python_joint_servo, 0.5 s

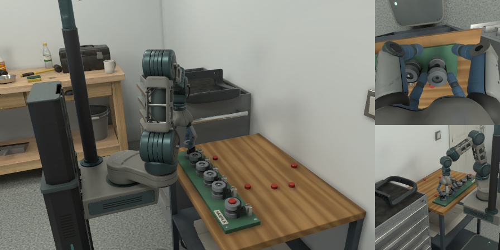R joints 50 -111 7 119 0 54 23, 320 151 90, 0 0 -100, 78 62 0, 76, tips 0 -52 158, 52 0 157, 0 43 158, -44 0 158. Torso joints 503. Base. Camera -38 -1086 714, 28 88 -39, 95 -31 -3
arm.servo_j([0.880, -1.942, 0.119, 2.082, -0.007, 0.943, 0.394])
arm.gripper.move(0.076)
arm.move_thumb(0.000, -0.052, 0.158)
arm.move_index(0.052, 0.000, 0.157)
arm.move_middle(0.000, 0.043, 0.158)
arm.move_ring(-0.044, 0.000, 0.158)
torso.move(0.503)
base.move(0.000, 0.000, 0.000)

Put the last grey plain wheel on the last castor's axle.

arm.servo_j([0.877, -1.959, 0.136, 2.111, 0.016, 0.892, 0.395])
arm.gripper.move(0.062)
arm.move_thumb(0.000, -0.053, 0.157)
arm.move_middle(0.000, 0.032, 0.155)
arm.move_ring(-0.033, 0.000, 0.155)
